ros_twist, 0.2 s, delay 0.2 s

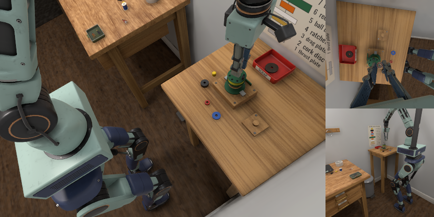R 529 -105 1002, -1 0 -100, -93 -37 1, 21. Base. Camera 246 -355 1479, 8 48 -87, 85 -49 -19

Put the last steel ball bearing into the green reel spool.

twist: {linear: {x: 0.015, y: 0.017, z: -0.044}, angular: {x: 0.00, y: 0.00, z: 0.00}}
gripper: {position: 0.011}
cmd_vel: {linear: {x: 0.000, y: 0.000}, angular: {z: 0.00}}
